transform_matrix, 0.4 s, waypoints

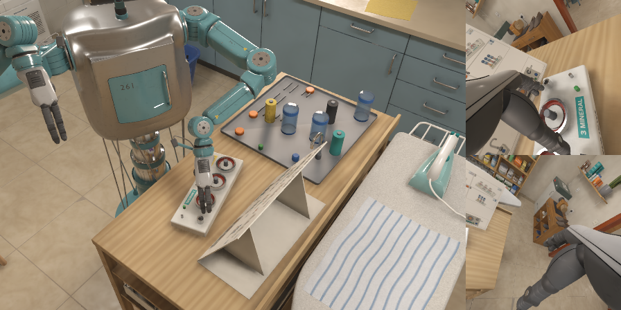R 442 -273 443, 0 0 -100, 100 0 0, 96, tips 15 -12 123, 21 106 124, 4 106 125. L 514 61 64, 0 0 -100, -97 26 0, 96, tips 16 12 123, 24 -106 124, 7 -106 125. Base. Camera 1342 -221 1142, -63 29 -72, 43 90 0
right matrix: -0.002 1.000 0.001 0.442 1.000 0.002 0.001 -0.273 0.001 0.001 -1.000 0.443; gripper: 0.096; thumb: 0.015 -0.012 0.123; index: 0.021 0.106 0.124; middle: 0.004 0.106 0.125
left matrix: -0.255 -0.967 0.005 0.514 -0.967 0.255 0.001 0.061 -0.003 -0.004 -1.000 0.064; gripper: 0.096; thumb: 0.016 0.012 0.123; index: 0.024 -0.106 0.124; middle: 0.007 -0.106 0.125
base: 0.000 0.000 0.000

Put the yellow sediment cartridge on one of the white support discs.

left matrix: -0.305 -0.952 0.005 0.502 -0.952 0.305 0.001 0.079 -0.002 -0.004 -1.000 0.083; gripper: 0.072; thumb: 0.015 -0.007 0.124; index: 0.024 -0.093 0.125; middle: 0.007 -0.091 0.125
